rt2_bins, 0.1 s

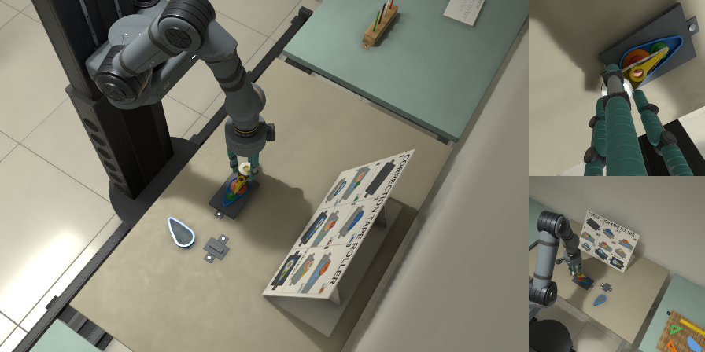R 429 -51 66, 0 1 -100, 19 -98 -1, 43. Camera 826 -633 1308, -24 41 -88, 84 54 3

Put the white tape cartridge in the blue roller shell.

0 128 120 126 128 128 118 182
